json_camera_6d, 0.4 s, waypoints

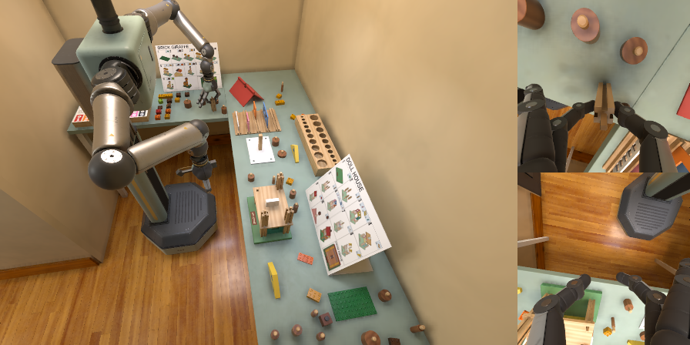R -223 54 1039, -3 63 78, -41 -72 56, 37, tips 0 -29 145, 23 102 129, 0 26 147, -23 101 131. L -301 -467 1600, -1 63 78, 87 -38 32, 18, tips 0 19 144, 23 -92 138, 0 -16 146, -23 -93 137. Base. Camera 1035, 2 -63 -78
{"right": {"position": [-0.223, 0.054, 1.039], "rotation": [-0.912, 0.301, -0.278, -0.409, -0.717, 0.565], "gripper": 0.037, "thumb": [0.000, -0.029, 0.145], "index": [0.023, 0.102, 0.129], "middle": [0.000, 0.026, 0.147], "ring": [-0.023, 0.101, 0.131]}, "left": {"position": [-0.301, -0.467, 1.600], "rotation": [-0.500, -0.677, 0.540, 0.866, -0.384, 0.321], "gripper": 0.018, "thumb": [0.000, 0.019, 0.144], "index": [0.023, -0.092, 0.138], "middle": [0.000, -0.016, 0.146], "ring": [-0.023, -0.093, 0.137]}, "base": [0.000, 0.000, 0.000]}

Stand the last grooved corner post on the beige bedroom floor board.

{"right": {"position": [-0.223, 0.053, 1.039], "rotation": [-0.912, 0.301, -0.278, -0.409, -0.717, 0.564], "gripper": 0.037, "thumb": [0.000, -0.028, 0.145], "index": [0.023, 0.103, 0.130], "middle": [0.000, 0.026, 0.147], "ring": [-0.023, 0.103, 0.128]}, "left": {"position": [-0.275, -0.477, 1.540], "rotation": [-0.372, -0.722, 0.583, 0.928, -0.283, 0.241], "gripper": 0.003, "thumb": [0.000, -0.004, 0.134], "index": [0.023, -0.089, 0.140], "middle": [0.000, 0.019, 0.127], "ring": [-0.023, -0.089, 0.140]}, "base": [0.000, 0.000, 0.000]}
